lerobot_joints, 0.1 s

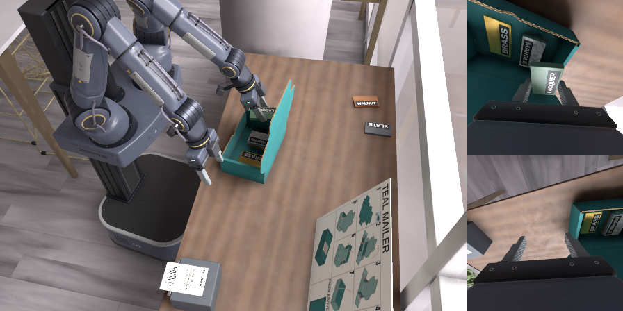R joints -45 32 -53 115 12 29 -11, 458 -210 142, 25 0 -97, 1 100 0, 80. L joints -62 58 -57 105 28 24 13, 518 81 121, 41 11 -91, -25 97 1, 54. Torso joints 522. Base. Camera 810 -831 1112, -26 56 -79, 93 36 -5
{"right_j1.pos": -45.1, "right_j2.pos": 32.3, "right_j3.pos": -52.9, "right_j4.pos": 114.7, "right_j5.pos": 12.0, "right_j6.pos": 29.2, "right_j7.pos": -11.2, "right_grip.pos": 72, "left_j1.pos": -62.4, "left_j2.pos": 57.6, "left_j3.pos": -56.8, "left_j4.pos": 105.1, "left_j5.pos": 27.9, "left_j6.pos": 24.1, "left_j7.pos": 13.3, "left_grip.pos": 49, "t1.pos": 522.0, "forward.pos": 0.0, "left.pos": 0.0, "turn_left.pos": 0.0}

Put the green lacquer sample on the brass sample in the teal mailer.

{"right_j1.pos": -45.1, "right_j2.pos": 32.3, "right_j3.pos": -52.9, "right_j4.pos": 114.8, "right_j5.pos": 12.0, "right_j6.pos": 29.1, "right_j7.pos": -11.2, "right_grip.pos": 72, "left_j1.pos": -65.3, "left_j2.pos": 59.6, "left_j3.pos": -53.7, "left_j4.pos": 102.1, "left_j5.pos": 27.5, "left_j6.pos": 24.9, "left_j7.pos": 14.0, "left_grip.pos": 40, "t1.pos": 522.0, "forward.pos": 0.0, "left.pos": 0.2, "turn_left.pos": 0.0}
